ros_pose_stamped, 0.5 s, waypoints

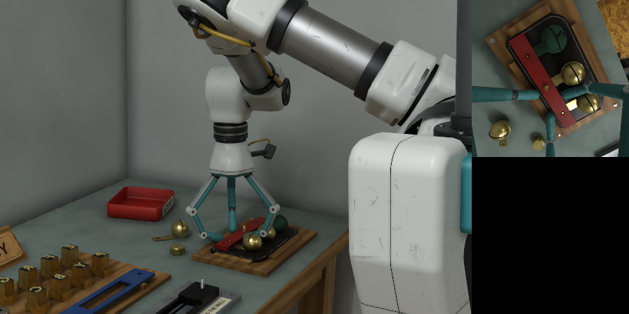R 541 -374 -1, -5 -1 -100, -61 80 2, 42, tips 0 -27 167, 23 14 168, -24 14 167. Base. Camera -209 690 534, 56 -79 -27, -81 -58 3
pose: {position: {x: 0.5413, y: -0.3735, z: -0.0014}, orientation: {x: 0.320, y: -0.947, z: -0.003, w: 0.027}}
gripper: {position: 0.0418}
thumb: {thumb_x: 0.0000, thumb_y: -0.0272, thumb_z: 0.1671}
index: {index_x: 0.0235, index_y: 0.0139, index_z: 0.1677}
middle: {middle_x: -0.0236, middle_y: 0.0139, middle_z: 0.1674}
base: {forward: 0.0000, left: 0.0000, turn_left: 0.000}

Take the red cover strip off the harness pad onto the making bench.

pose: {position: {x: 0.5411, y: -0.3736, z: -0.0048}, orientation: {x: 0.324, y: -0.946, z: -0.006, w: 0.025}}
gripper: {position: 0.0363}
thumb: {thumb_x: 0.0000, thumb_y: -0.0240, thumb_z: 0.1679}
index: {index_x: 0.0203, index_y: 0.0114, index_z: 0.1679}
middle: {middle_x: -0.0206, middle_y: 0.0115, middle_z: 0.1674}
base: {forward: 0.0000, left: -0.0005, turn_left: 0.000}
